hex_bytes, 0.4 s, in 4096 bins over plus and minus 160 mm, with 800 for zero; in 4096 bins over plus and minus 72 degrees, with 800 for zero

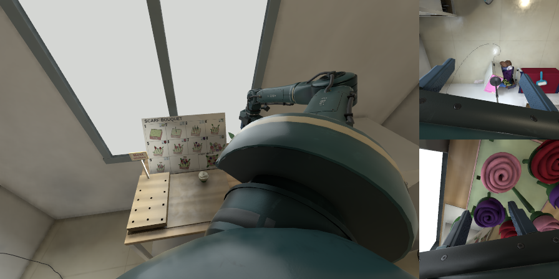R 200 476 611, -1 100 0, 64 1 -77, 62. L -385 234 -236, 1 100 0, -8 1 -100, 110. Base. Head -57 40. Camera 653, 0 64 77, 100 0 0

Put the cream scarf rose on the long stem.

7F67F97358008008006D6800800800800800800000800800800800800
